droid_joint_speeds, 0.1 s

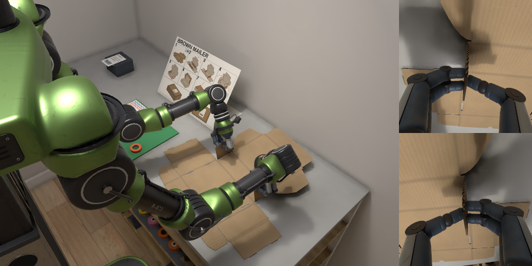R joints -1 26 71 40 -94 96, 628 -137 862, 0 0 -100, -2 -100 0, 0, tips 0 -8 128, 12 7 130, -12 7 130. L joints -4 27 70 40 -93 97, 630 110 863, 0 0 -100, -2 -100 0, 0, tips 0 7 128, 12 -7 130, -12 -7 130. Torso joints 661. Base. Camera 28 -652 1839, 40 62 -68, 84 -54 0

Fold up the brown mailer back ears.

[-0.01, -0.28, 0.45, -0.03, 0.17, -0.18, 1.00, 0.000, 0.000, 0.000, 0.000, 0.000, 0.000, 0.000, 0.000, 0.000, -0.01, -0.31, 0.49, -0.04, 0.18, -0.14, 1.00, 0.000, 0.000, 0.000, 0.000, 0.000, 0.000, 0.000, 0.000, 0.000, 0.000, 0.000, 0.000, 0.00]
